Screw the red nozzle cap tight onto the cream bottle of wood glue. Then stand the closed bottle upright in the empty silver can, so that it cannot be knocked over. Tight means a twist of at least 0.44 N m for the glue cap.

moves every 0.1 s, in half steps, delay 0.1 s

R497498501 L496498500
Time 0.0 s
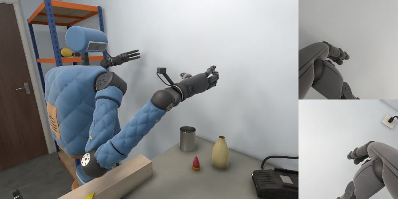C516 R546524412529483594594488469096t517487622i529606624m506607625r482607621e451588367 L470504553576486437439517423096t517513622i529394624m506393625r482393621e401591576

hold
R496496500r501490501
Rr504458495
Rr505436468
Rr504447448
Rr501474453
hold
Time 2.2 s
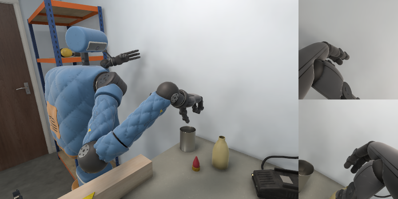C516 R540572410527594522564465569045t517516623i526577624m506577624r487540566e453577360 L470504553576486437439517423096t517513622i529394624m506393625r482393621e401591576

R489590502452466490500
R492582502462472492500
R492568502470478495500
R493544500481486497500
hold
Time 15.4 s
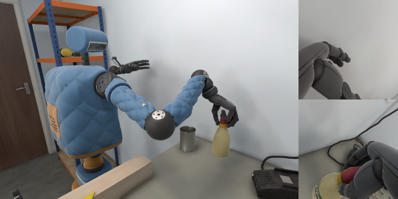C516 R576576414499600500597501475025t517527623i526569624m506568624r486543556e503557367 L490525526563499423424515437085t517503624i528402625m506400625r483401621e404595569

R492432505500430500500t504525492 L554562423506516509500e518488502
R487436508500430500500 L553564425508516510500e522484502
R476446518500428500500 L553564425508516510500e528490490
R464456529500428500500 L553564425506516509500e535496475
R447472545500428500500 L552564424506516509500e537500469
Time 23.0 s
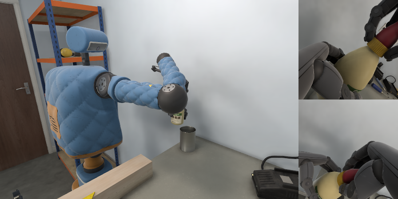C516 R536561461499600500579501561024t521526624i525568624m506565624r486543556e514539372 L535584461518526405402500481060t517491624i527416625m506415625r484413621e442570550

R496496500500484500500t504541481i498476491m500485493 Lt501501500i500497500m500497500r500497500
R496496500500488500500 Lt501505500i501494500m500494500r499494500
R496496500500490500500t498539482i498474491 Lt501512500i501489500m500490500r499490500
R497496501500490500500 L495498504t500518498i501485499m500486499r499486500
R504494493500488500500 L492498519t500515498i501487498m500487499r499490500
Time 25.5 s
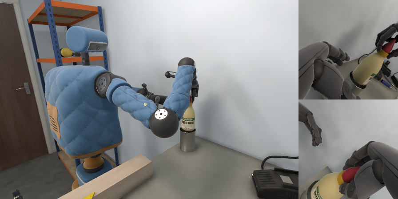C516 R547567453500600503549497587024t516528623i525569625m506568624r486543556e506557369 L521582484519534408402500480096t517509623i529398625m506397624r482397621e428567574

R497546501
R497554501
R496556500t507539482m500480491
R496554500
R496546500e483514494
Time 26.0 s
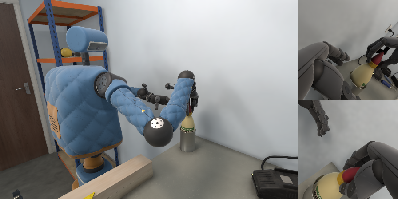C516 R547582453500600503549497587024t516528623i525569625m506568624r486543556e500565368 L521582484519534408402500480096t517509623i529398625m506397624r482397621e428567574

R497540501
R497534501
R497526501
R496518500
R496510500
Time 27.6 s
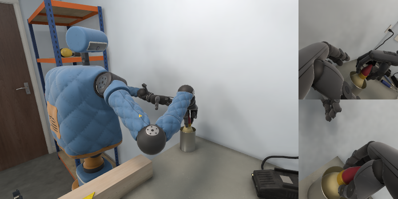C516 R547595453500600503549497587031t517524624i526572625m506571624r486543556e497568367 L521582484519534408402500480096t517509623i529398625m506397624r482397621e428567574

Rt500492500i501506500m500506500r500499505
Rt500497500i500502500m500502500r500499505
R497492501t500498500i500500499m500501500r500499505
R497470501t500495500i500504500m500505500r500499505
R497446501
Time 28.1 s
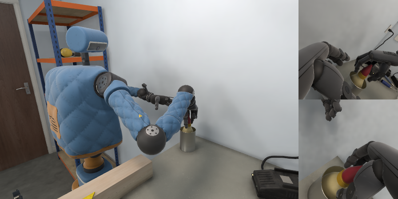C516 R547594453500600503549498587045t516516624i526578624m506578625r487541564e497568367 L521582484519534408402501480096t517509623i529398625m506397624r482397621e428567574

R497426501
R496414500501500498500
R496410500503500488500
R494412498505500474500
R491426499505500470500
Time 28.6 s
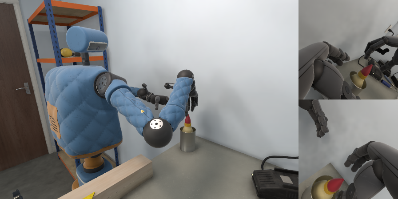C516 R547573453507600505548493587054t516511624i527582625m506582625r487541566e502563368 L521582484519534408402500480096t517509623i529398625m506397624r482397621e428567574

R491444499506502468500
R493456500504502472500
R494464498504500476500
R496478500503500485500
R497492501500500496500
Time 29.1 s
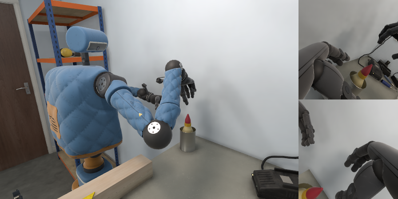C516 R547560452532594509545477586054t516511624i527582625m506582625r487541566e501566369 L521582484519534408402500480096t517509623i529398625m506397624r482397621e428567574

hold
hold
hold
hold
hold
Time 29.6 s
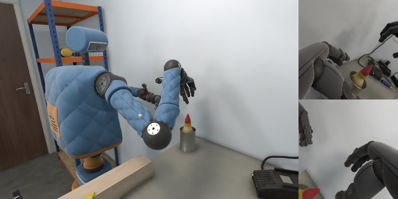C516 R547560452533594509545476586054t516511624i527582625m506582625r487541566e501566369 L521582484519534408402500480096t517509623i529398625m506397624r482397621e428567574

hold
hold
hold
R496496500
hold
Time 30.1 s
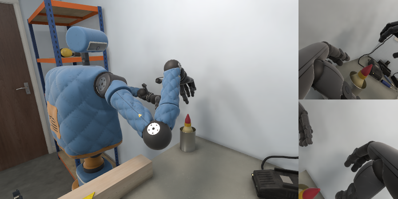C516 R547560452533594509545477586054t516511624i527582625m506582625r487541566e501566369 L521582484519534408402500480096t517509623i529398625m506397624r482397621e428567574

done
